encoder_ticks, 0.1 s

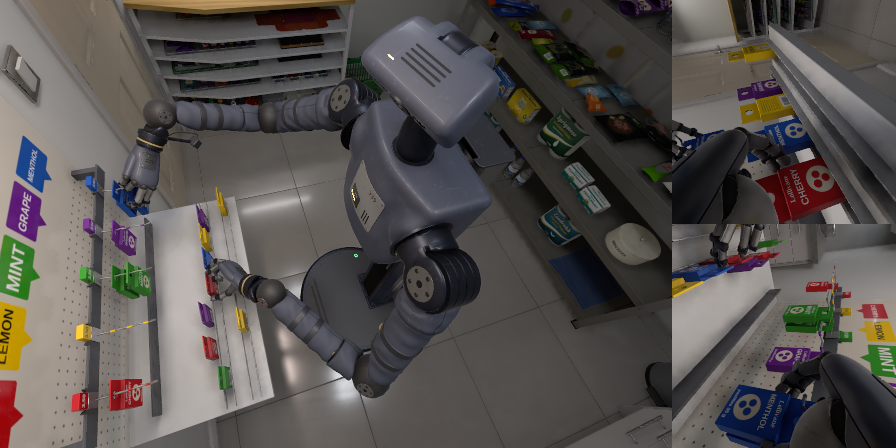R joints 39 40 -18 92 75 -68 -87, 647 -263 234, 70 -1 -71, 1 100 0, 47, tips 15 15 125, 24 77 125, 7 77 125, -10 42 56, -22 42 51. L joints 20 23 -54 106 9 -36 -46, 523 -21 68, 85 -2 -53, 2 100 0, 62, tips 15 -8 125, 24 -85 125, 7 -86 126, -10 -40 66, -21 -39 60. Torso joints 739. Base. Camera 346 311 948, -23 -42 -88, -94 31 9
2489,2502,1841,3089,2899,1276,1057,47,15,15,125,24,77,125,7,77,125,-10,42,56,-22,42,51,2277,2309,1433,3251,2145,1642,1525,62,15,-8,125,24,-85,125,7,-86,126,-10,-40,66,-21,-39,60,739,0,0,2048

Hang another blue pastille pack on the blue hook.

2488,2503,1841,3091,2899,1276,1058,33,16,26,123,23,72,125,6,72,124,-11,42,56,-22,42,51,2277,2309,1433,3251,2144,1642,1525,60,15,-10,125,24,-83,125,7,-84,126,-10,-40,66,-21,-39,60,739,0,0,2048
